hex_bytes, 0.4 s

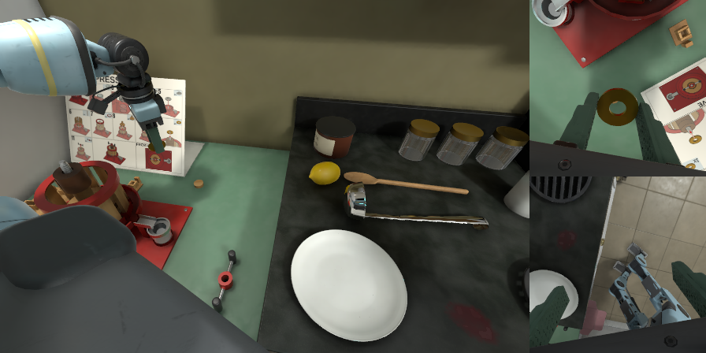R 374 145 -13, 0 100 1, 29 1 -96, 110. L -273 369 517, 0 100 1, -57 -1 82, 41. Base. Head 33 43. Camera 1371, 0 68 73, 100 0 0

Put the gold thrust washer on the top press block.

800800800800800800000A947C24DB800800800B83800800800800800
